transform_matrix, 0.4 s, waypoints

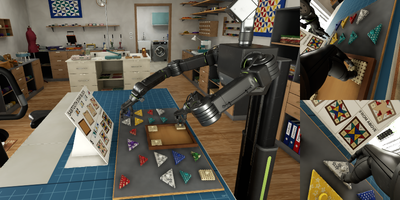R 663 -212 45, 1 0 -100, 99 17 1, 24, tips 13 14 105, 13 65 106, 6 37 62, -8 34 56, -18 33 50. L 349 -85 40, 1 1 -100, -79 61 -1, 7, tips 12 -23 105, 14 -49 106, 6 -37 54, -9 -35 48, -18 -34 44. Base. Camera 636 1031 597, -9 -94 -33, -99 10 -2
right matrix: -0.165 0.986 0.007 0.663 0.986 0.165 -0.002 -0.212 -0.004 0.007 -1.000 0.045; gripper: 0.024; thumb: 0.013 0.014 0.105; index: 0.013 0.065 0.106; middle: 0.006 0.037 0.062; ring: -0.008 0.034 0.056; little: -0.018 0.033 0.050
left matrix: -0.612 -0.791 0.014 0.349 -0.791 0.612 0.008 -0.085 -0.015 -0.007 -1.000 0.040; gripper: 0.007; thumb: 0.012 -0.023 0.105; index: 0.014 -0.049 0.106; middle: 0.006 -0.037 0.054; ring: -0.009 -0.035 0.048; little: -0.018 -0.034 0.044
base: 0.000 0.000 0.000

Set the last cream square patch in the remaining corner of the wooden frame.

right matrix: -0.165 0.986 0.007 0.663 0.986 0.165 -0.003 -0.212 -0.005 0.007 -1.000 0.045; little: -0.018 0.032 0.050
left matrix: -0.632 -0.775 0.014 0.349 -0.775 0.632 0.009 -0.066 -0.016 -0.005 -1.000 0.065; gripper: 0.026; thumb: 0.012 -0.012 0.104; index: 0.013 -0.065 0.105; middle: 0.006 -0.037 0.058; ring: -0.009 -0.034 0.051; little: -0.018 -0.033 0.048
